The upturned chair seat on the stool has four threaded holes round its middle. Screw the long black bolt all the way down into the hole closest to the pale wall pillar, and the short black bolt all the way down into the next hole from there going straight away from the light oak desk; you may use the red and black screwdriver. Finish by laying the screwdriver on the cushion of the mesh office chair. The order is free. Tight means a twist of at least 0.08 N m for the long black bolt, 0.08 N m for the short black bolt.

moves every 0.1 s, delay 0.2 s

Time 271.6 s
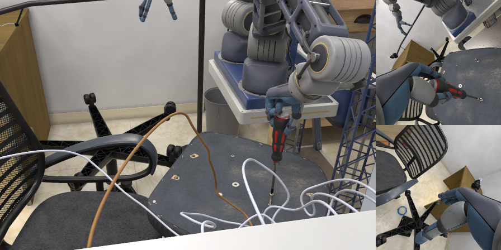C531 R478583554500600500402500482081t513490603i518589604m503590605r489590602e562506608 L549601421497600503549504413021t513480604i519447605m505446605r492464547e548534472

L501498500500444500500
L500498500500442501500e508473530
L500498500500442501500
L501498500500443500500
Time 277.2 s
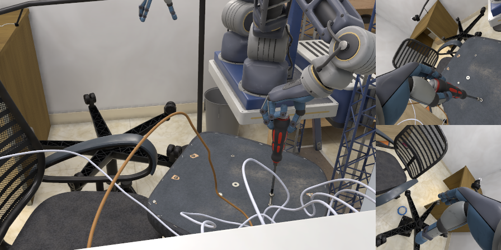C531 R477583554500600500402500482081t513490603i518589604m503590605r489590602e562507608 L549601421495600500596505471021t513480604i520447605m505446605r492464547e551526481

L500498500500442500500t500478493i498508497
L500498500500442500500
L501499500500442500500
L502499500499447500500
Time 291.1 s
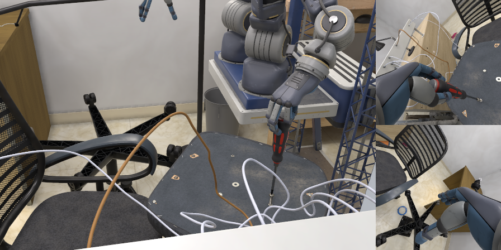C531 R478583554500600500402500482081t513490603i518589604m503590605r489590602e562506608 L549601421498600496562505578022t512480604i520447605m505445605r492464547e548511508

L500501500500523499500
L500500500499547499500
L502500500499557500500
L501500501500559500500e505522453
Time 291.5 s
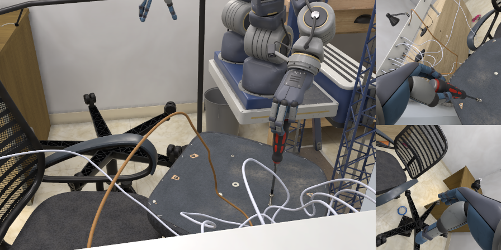C531 R478583554500600500402500482081t513490603i518589604m503590605r489590602e562506608 L549602421498600496565504576022t512480604i520447605m505445605r492464547e548513503

L501500502501559500500
L502500502501558500500
L502500501500558501500
L502500501500558501500
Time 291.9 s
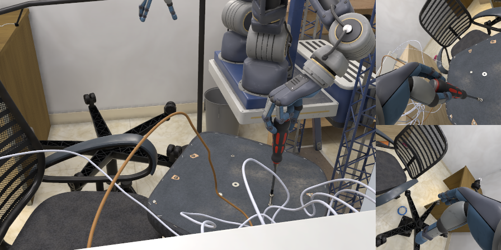C531 R478583554500600500402500482081t513490603i518589604m503590605r489590602e562506608 L549602421496600499600504498022t512480604i520447605m505445605r492464547e550523484

L502500501500558500500
L501500500500554500500
L501499500501534500500
L500498501500508500500
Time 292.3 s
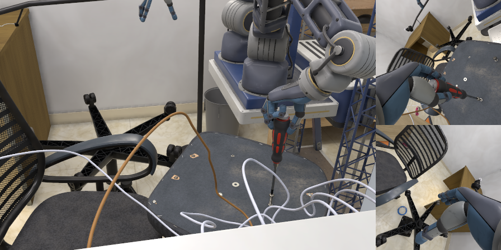C531 R478583554500600500402500482081t513490603i518589604m503590605r489590602e562506608 L549602422496600502563504423022t512480604i520447605m505445605r492464547e548534473

L500498501500477500500
L500498501500454500500
L500498500500444500500e510477523
L500498500500442500500
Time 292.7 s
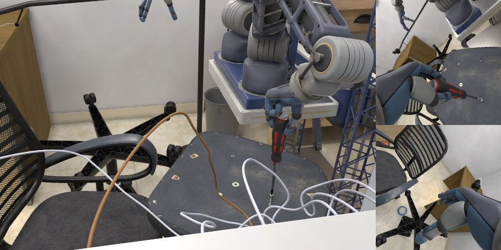C531 R478583554500600500402500482081t513490603i518589604m503590605r489590602e562506608 L549602422496600503567505426022t512480604i520447605m505445605r492464547e549531475

L500498500499442500500
L500498500499442500500
L501498500500442501500
L501499500500442501500
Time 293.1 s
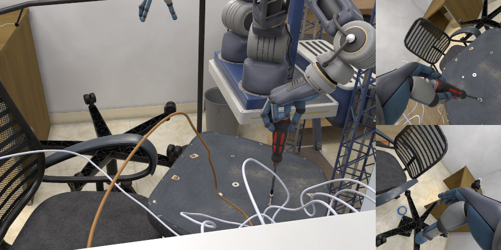C531 R478583554500600500402500482081t513490603i518589604m503590605r489590602e562506608 L549601421496600498600504503022t512480604i520447605m505445605r492464547e550520490

L501499500500442500500
L501499500500446499500
L501500500499467500500
L501500499499493500500
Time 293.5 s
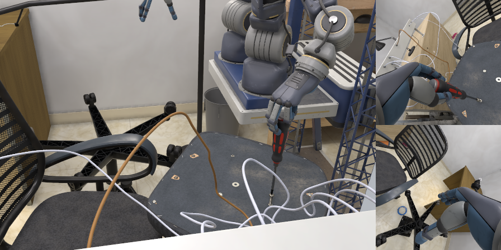C531 R478583554500600500402500482081t513490603i518589604m503590605r489590602e562506608 L549601421497600496562505579022t512480604i520447605m505445605r492464547e548511508

L501500499500522499500
L500500500500546499500
L501500501500557500500
L501500501500559500500
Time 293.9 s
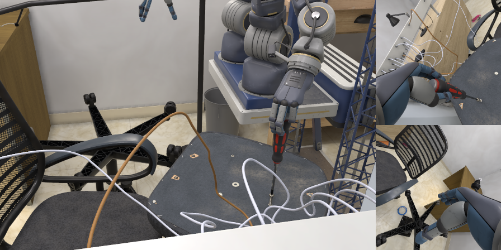C531 R478583554500600500402500482081t513490603i518589604m503590605r489590602e562506608 L549602421498600496565504576022t512480604i520447605m505445605r492464547e548513503

L502500502500559500500
L502500502500559501500
L502500501500558501500
L501500501500558500500
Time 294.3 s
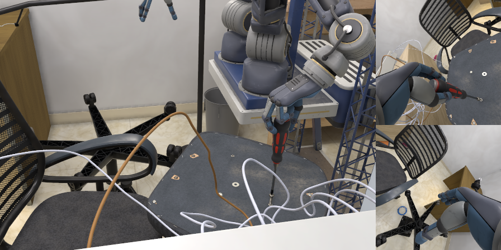C531 R478583554500600500402500482081t513490603i518589604m503590605r489590602e562506608 L549602421496600498600504498022t512480604i520447605m505445605r492464547e550524484

L501500501501558500500
L501500500501554500500e495520480
L501500500500533500500
L501500501500511500500
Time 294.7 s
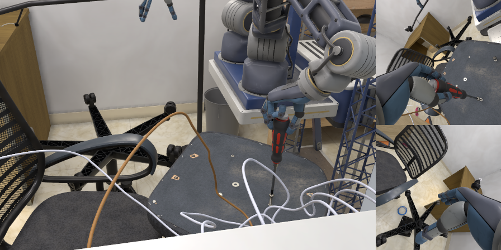C531 R478583554500600500402500482081t513490603i518589604m503590605r489590602e562506608 L549602422496600503563505423021t512480604i520447605m505445605r492464547e548534472

L500500501500502500500
hold
hold
L501499500
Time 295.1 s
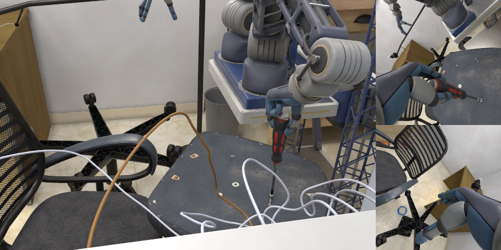C531 R478583554500600500402500482081t513490603i518589604m503590605r489590602e562506608 L549602422497600504547505412021t512480604i520447605m505445605r492464547e548535472

L501498501500496500500
L501498501500476500500
L500498501499454500500
L500498500499443501500
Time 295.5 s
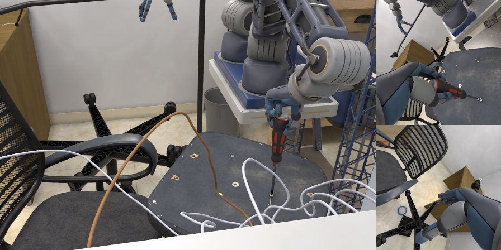C531 R478583554500600500402500482081t513490603i518589604m503590605r489590602e562506608 L549602422497600503552504415022t512480604i520447605m505445605r492464547e549533473

L500498500500442501500
L500498500500442501500
L500498500500442500500
L501498500500443500500
